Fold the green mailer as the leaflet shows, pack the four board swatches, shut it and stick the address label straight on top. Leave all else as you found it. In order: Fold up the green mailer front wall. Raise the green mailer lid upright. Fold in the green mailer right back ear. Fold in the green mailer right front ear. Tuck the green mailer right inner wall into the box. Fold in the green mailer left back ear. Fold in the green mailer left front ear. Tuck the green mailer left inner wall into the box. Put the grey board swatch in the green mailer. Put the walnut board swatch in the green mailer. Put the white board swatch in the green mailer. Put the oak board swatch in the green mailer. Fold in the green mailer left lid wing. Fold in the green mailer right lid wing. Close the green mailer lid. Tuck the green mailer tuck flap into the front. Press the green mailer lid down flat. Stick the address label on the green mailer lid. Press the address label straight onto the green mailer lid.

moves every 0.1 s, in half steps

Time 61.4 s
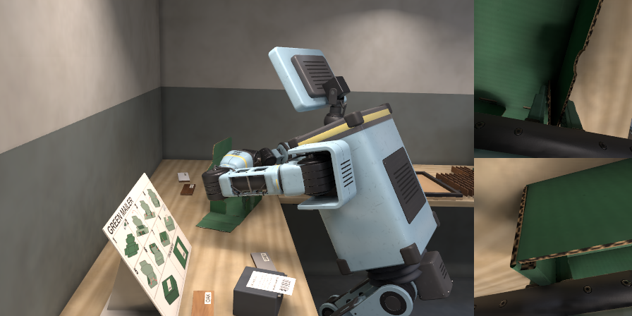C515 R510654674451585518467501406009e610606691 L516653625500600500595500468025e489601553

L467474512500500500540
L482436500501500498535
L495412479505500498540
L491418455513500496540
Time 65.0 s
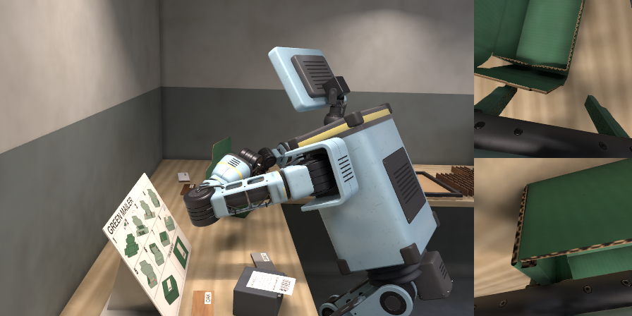C515 R510654674451585518467501406009e610606691 L507636603484589542590530469110e479605515

L512494542480492521500e504474610
L511498539484492519500
L512502538488494514500
L511512535493496510500
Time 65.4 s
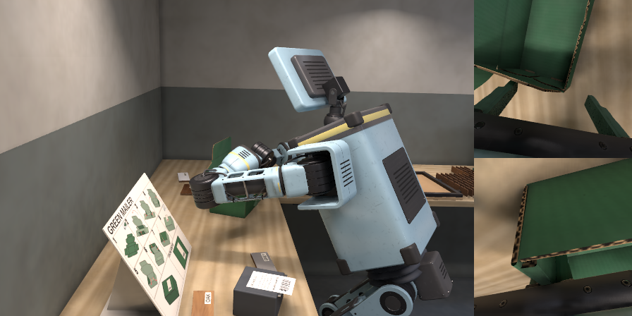C515 R510654674451585518467501406009e610606691 L510635612469591529587539471110e481600536

L510520534497500505500
L507524526
L506524514499502497500
L503520504498500490500
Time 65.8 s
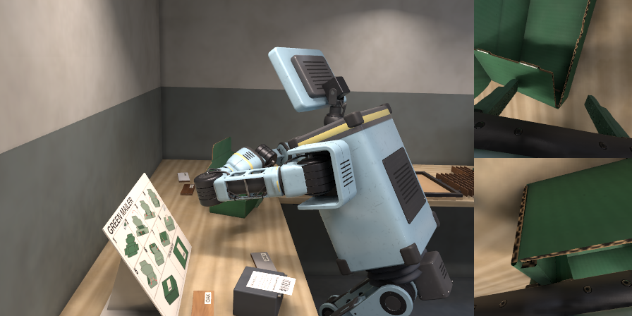C515 R510654674451585518467501406009e610606691 L511639617467590528586541471110e484602542

L503518499497500485500
L502518501493502483500
L503522504494502481500
L503524504496500482500
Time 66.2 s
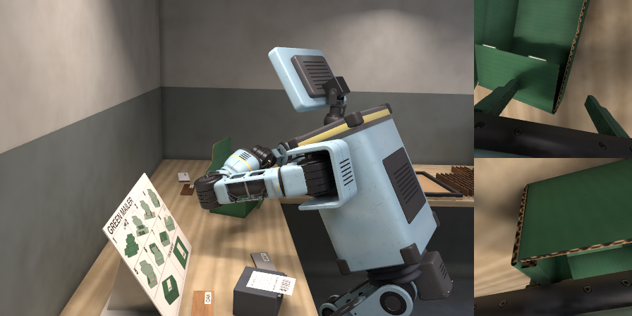C515 R510654674451585518467501406009e610606691 L512642618477594526590531469110e484604541

L502526501495500484500
hold
L500512500
hold
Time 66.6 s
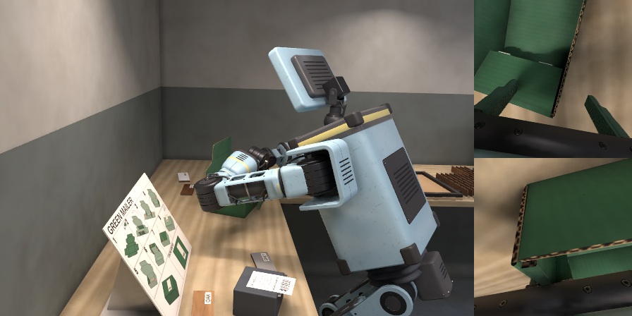C515 R510654674451585518467501406009e610606691 L513644618482595525591526469110e484605540

hold
L492514485492532503500
L483516471486566511500
L473514468484576514500
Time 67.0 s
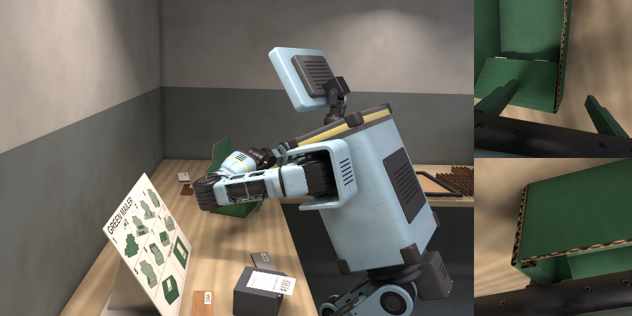C515 R510654674451585518467501406009e610607691 L512645616482595525580529447110e482603537

L468512470484576514500
L464510475484576514500
L461508480484576514500
L460506486483576516500
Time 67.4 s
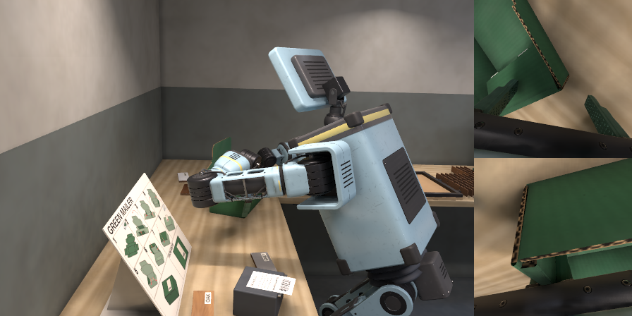C515 R510654674451585518467501406009e610607691 L505645611485596525532529410110e479598529

L459504493483576516480
L461500505485576517500
L468498515485570517467
L479500523494542512500
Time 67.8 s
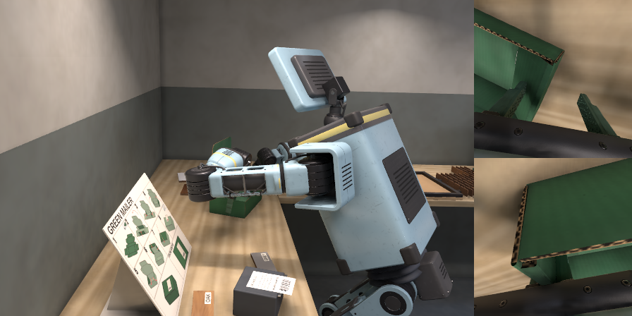C515 R510654674451585518467501406009e610607691 L498644612486596524474520405076e478593528

L490502524502514505469
L499504524507500504500
L501506521506496505482
L501510516504496509500
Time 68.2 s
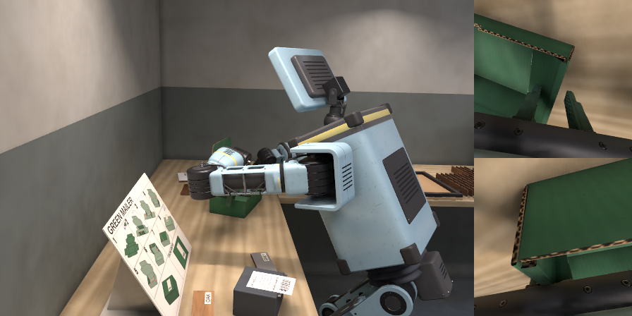C515 R510654674451585518467501406009e610607691 L497644618484594528468522408037e478593531

L498514513503496513500
L492522512498496517500
L485528508494496521500
L478530509488496528500
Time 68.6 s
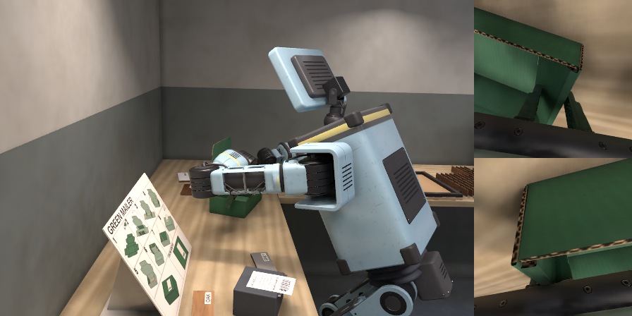C515 R510654674451585518467501406009e610607691 L496648620471592527468518407036e480594536

L471528508485496533500
L469522509486498531500
L468518506487498525463
L475510496493498514500
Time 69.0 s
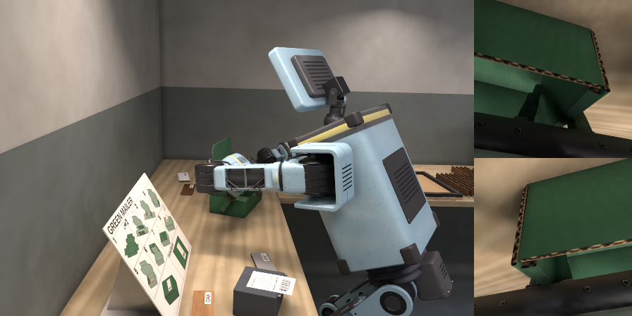C515 R510654674451585518467501406009e610607691 L490652622451586518468502405036e483593544

L484504487
L488500487
L493500492
L495500497
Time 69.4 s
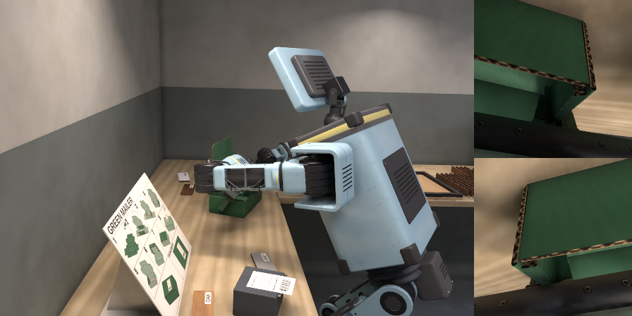C515 R510654674451585519466501406009e610607691 L488652620450584518467501406009e482593542

L497496501
L497494501
L497494501
L497494501
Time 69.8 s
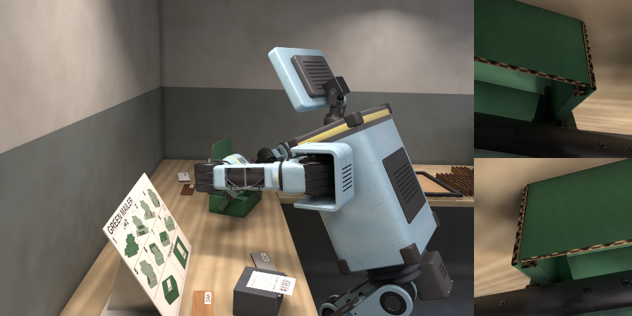C515 R510654674451585518466501406009e610607691 L488651620449584518467500406009e482592543

hold
hold
L497498501501498498508
L497508501
L497520501
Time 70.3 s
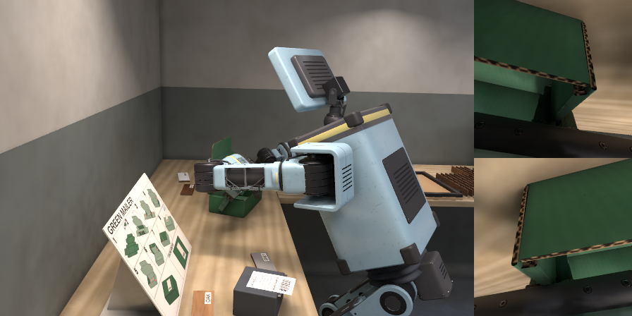C515 R510654674451585519466502406009e609607691 L488652620449584518467500406009e482593543

L499530502
L500536500498498499500
L500528500498498499508
hold
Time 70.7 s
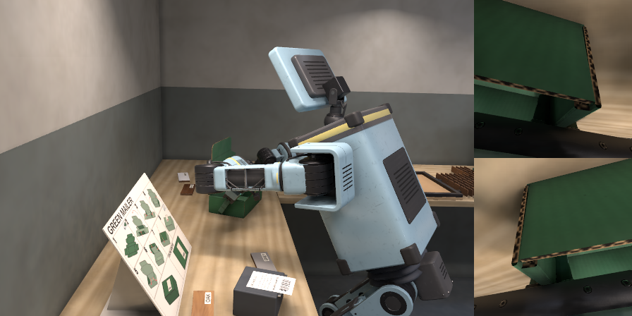C515 R510654674451585519466502406009e609607691 L488654620450585517467500405010e482594543

L497522501
L497524501
hold
hold
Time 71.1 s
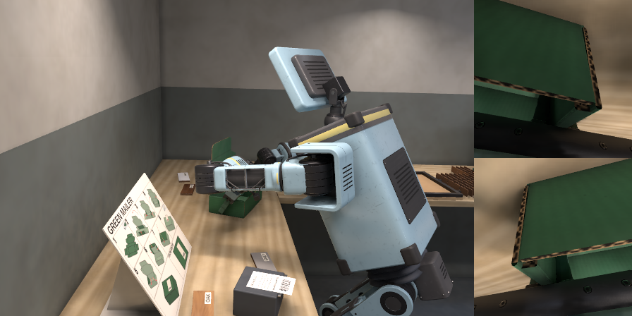C515 R510654674451585519466502406009e609607691 L488654620451585517467500405010e482594543

hold
hold
R502510501 L500516500501498503490
R502504501 L501508498
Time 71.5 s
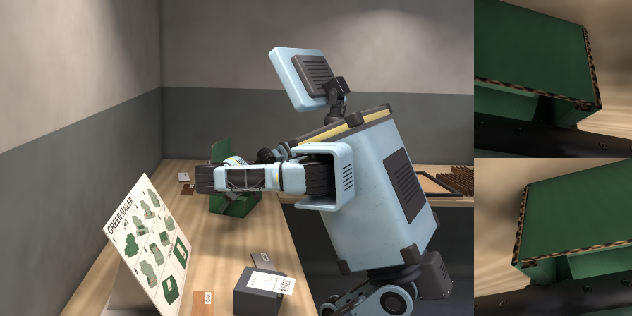C515 R510654674451585519466502406009e609607691 L488654620451585517467500405010e482594543

R502486501 L501488498
R502468501 L501470498
R502470501 L500470500
hold
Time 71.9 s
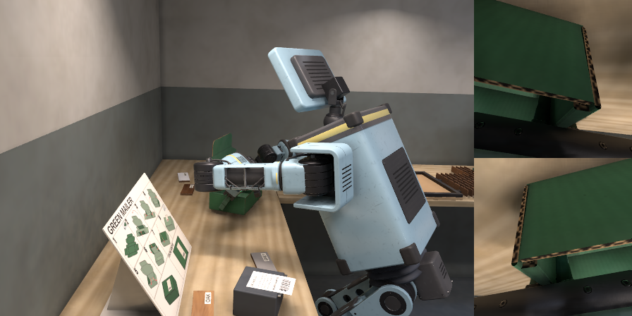C515 R510649674450584520467502406009e610605692 L489650620450585518467500406009e482592543

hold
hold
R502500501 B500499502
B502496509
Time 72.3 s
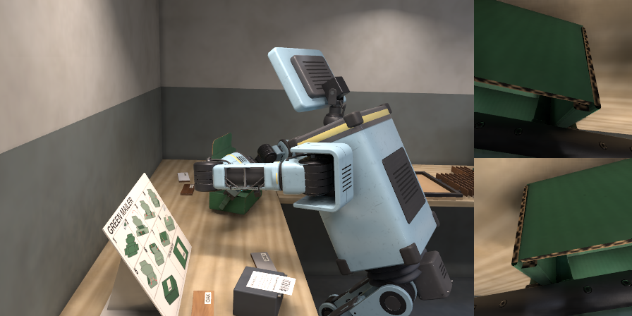C515 R510649674450584519467502406009e610605692 L489650620450585518467500405009e482592542

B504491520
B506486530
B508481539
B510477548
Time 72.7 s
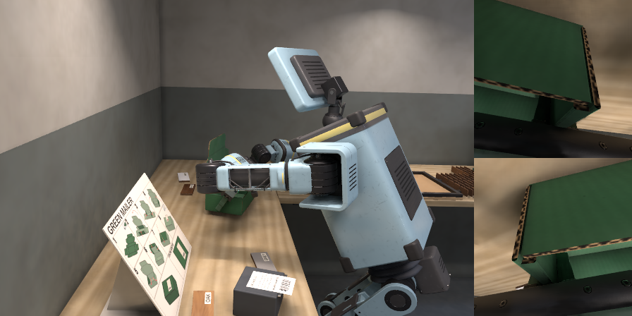C515 R502649671449585515475503403013e599605697 L485650615448585513476500403009e484592538

B512474556
B513471563
B514468568
B516466572
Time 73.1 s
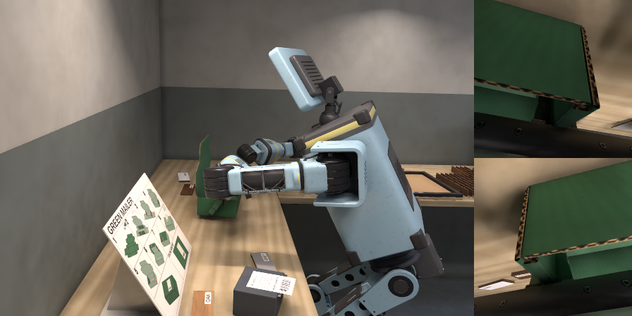C515 R484649662447585505494502400009e575605706 L478650604447585503495500400009e492592528

L500498500 B517465575
B517465577
B517465577
B516466576
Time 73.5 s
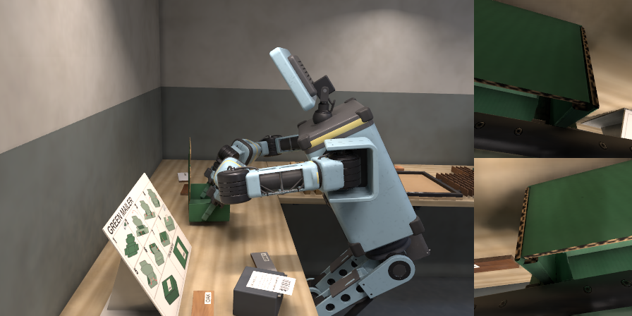C515 R464649647447585492518501402009e543605711 L472650589448585491518500402009e504592518

B516467573
B515468568
B513470563
B512474557
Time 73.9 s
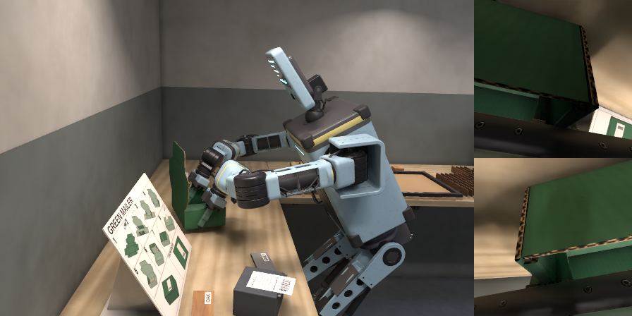C515 R450649629450585481538501408009e513605708 L470650574451585480538500408009e516592512

B510478549
B508481541
B506485532
B504490522
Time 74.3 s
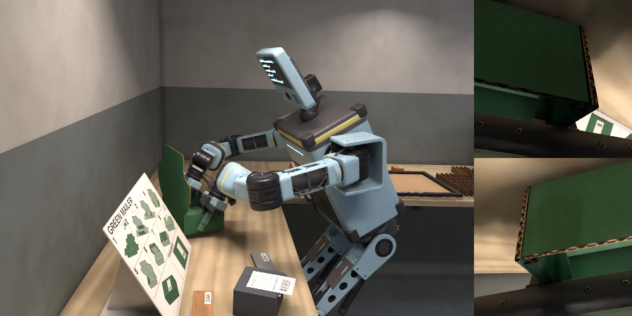C515 R444649617453585475550501413009e496605704 L470650565454585474550500413009e524592509

B502495511
hold
hold
hold
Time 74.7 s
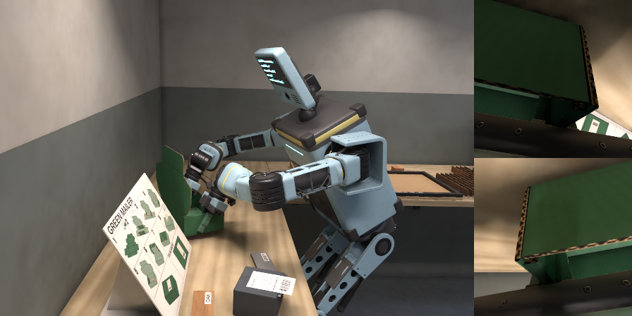C515 R443649615454585474551501414009e493605703 L471650564454585473551500414009e526592509

hold
hold
R522504514500512500500 L502502505500512500500
R547506526500524500500 L503504508500524500500
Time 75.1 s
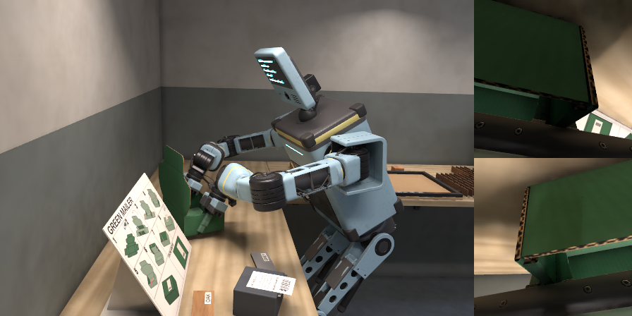C515 R446650617452585476546501411009e494605704 L471651564453585476546500411009e526592508

R556508531502528501500 L505504512501526498500
R552510526502526501500 L503506511501524498500
R534518517502516501500 L502514510501514498500
R514524507502506501500 L502520505
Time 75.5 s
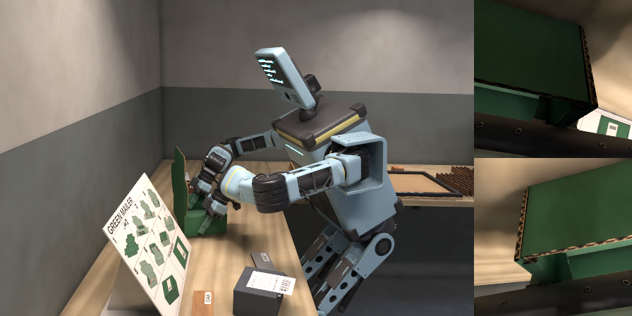C515 R455652622450585483531500405009e497609707 L472653566450585483532500405009e528592505

R504518502 L501514503
hold
hold
R500502500502502501521 L498500499500500500521
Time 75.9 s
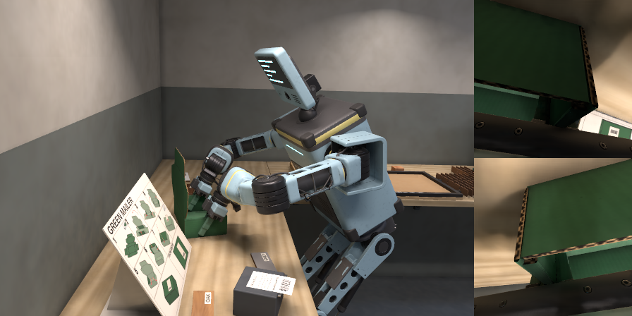C515 R456653622450585484531501405009e497609707 L472654566451585483532500405009e528593506

R502498501 L500498500
R505486503501500503500 L506490501
R513470505502496501500e496480507 L515474505502496501500
R522448509511484497500e492462512 L528448507510482498500
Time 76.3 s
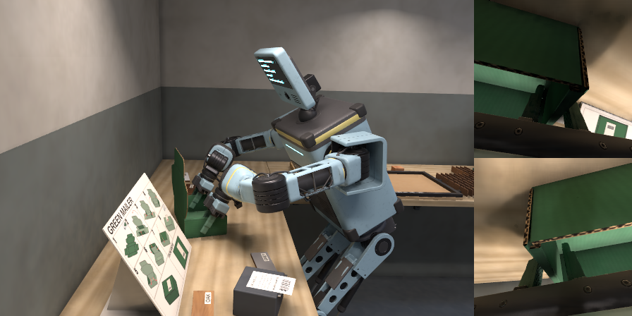C515 R458649623451586485533503406030e497607708 L474650567451586484534501406030e528591505

R529430515520468492540e489450512 L540432509519470494540
R527428527522460489540e495446522 L547430499525462490540
R521438542522456487540 L555438485526458489540
R504460567521454486526 L559460463524456488526
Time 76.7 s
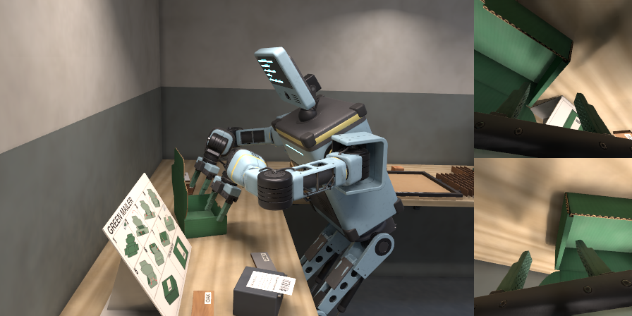C515 R463635631462591486561514422080e496596713 L485635566461591487560515421080e530587501

R489484588518454482500 L563482442523454485500
R477498603518456482500 L566498428524454483500
R474502608518456482500 L568504420524454483500
R474504608518454482500 L567506417523454482500
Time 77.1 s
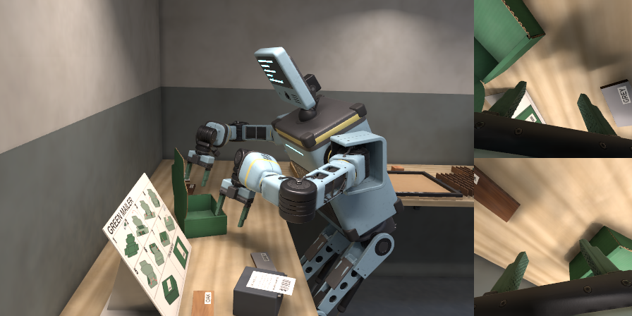C515 R458634654479597489585513449084e505591726 L499634550476597493585518450084e544589486

R473504610517454484500 L568506420523456482500
R475506611517454484500e526482529 L567506422524456483500
R475504611518454482500e519482521 L567504422524456483500
R473504610518454482500 L567504422523456482500
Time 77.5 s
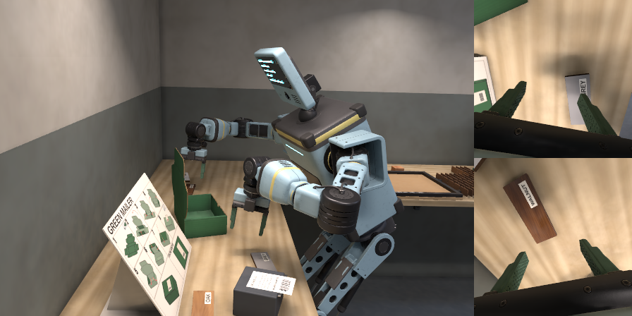C515 R452635678494600497598505483084e511587733 L514635532488599505598512484084e567590472

R474504604516458486500 L565504421523456482500
R485504564511474492500 L564502423524454483500
R495500522 L560502427522458484500
R500500500503498499500 L537502454512474490500
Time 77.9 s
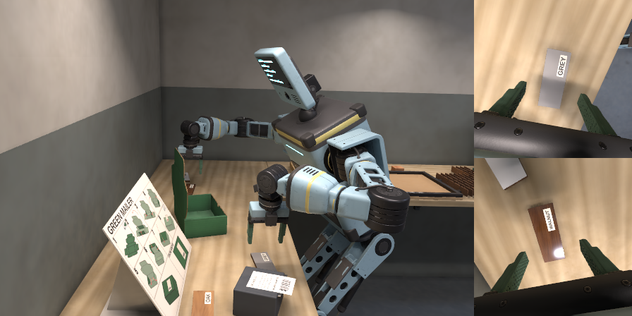C515 R450636690500600503600500499084e512587734 L528636516496598519598501517084e594586466

L512502486504492497500
hold
hold
R494534504500500500495 L497534501500500500495
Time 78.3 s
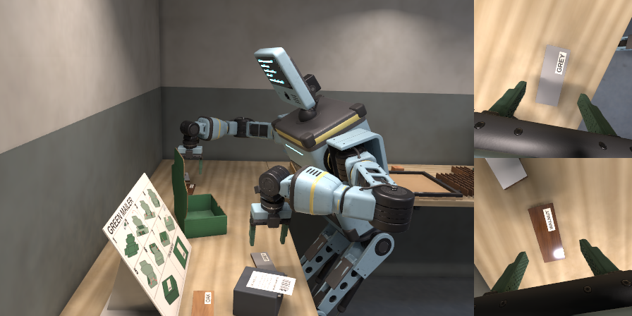C515 R449636689500600503600500499084e511587734 L528637516496598520598500519084e597585466

R485568508 L496568503
R484580510 L495578504e490514502
R487570507 L495568504500500500500
R494556504 L497554501
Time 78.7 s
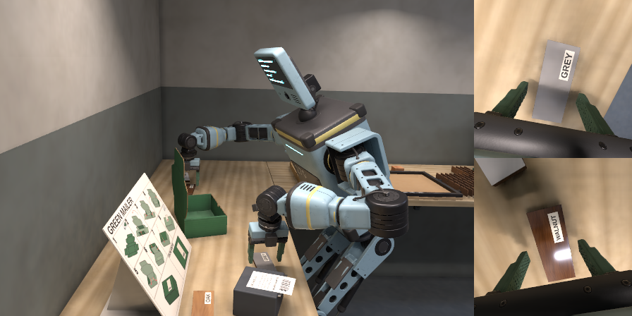C515 R446653691501600503600499499079e510592732 L527653517497598520598500519079e595588466

R499542502 L500542500
R500524500 L500524500
hold
hold
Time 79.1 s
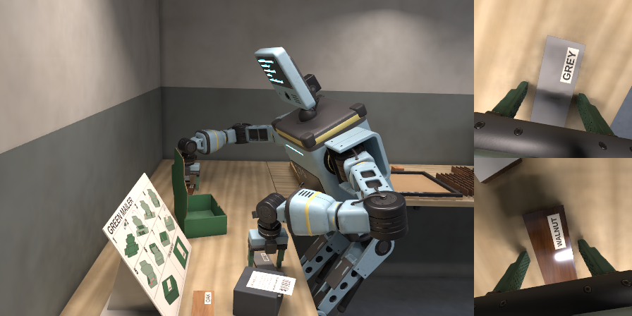C515 R446657691500600503600500499079e510594732 L527657516496598520598500519079e594590467

R500498500501500503460 L500502500500500500460
R500500500501500503460 L500502500500500500460
R500500500500500500460 L500500500500500500460
R501500498499500497460 L500502500500500500460
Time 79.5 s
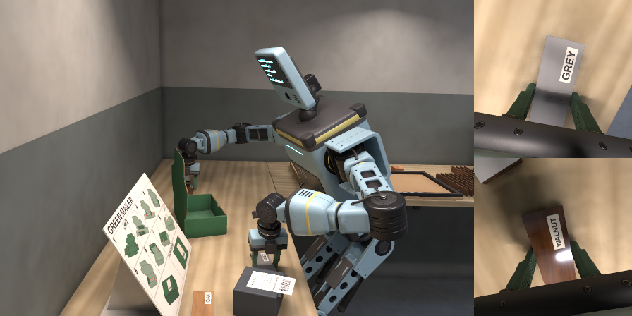C515 R446657691500600503600500499055e511594732 L527657516497598520598500519055e594590467

R499500497500500500490 L499500502500500500490
R500500500500500500490 L500500500500500500490
R500500500500500500490 L500502500500500500490
hold
R500500500
